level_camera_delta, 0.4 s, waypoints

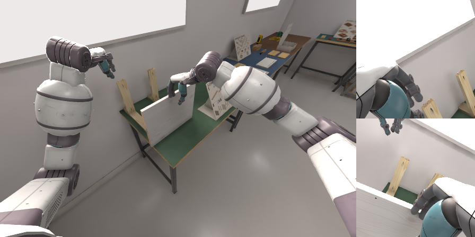R -12 405 545, -17 98 2, -60 -13 79, 49, tips 21 23 153, 33 92 155, 9 92 154. L -335 294 605, 2 90 43, 31 40 -86, 16, tips 21 -40 154, 34 -76 154, 9 -76 155. Base. Head 2 46. Camera 1537, 0 72 70, 100 0 0

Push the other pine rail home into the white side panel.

R476480550483486498501t500500500m500500500 L499500501500500500499t500500500i500501501m500500500 B500500500
